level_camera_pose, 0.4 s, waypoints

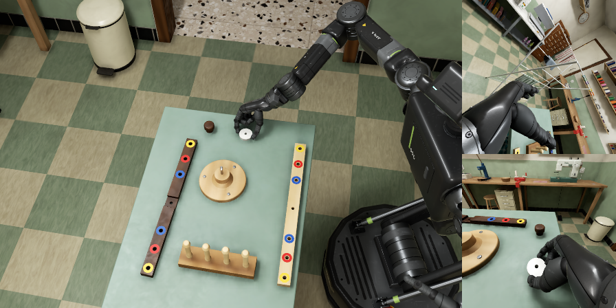R -5 1449 1031, -25 82 -51, -90 -1 43, 26, tips 16 17 125, 15 73 126, 6 43 74, -10 40 66, -22 39 60. L 310 1086 327, -95 6 32, 28 -34 90, 96, tips 15 12 123, 21 -106 124, 4 -106 125, -13 -107 122, -28 -104 102. Base. Camera 1464, -3 84 55, 100 4 0
R499862508475582449410499543026t500500500i500500500m500500500r500500500l500500500 L578771332405506532528466590096t500500500i500500500m500500500r500500500l500500500 B500500500

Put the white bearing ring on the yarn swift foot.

R499862508475582449410499543009t500513498i501487497m500500498r500500498l500500498
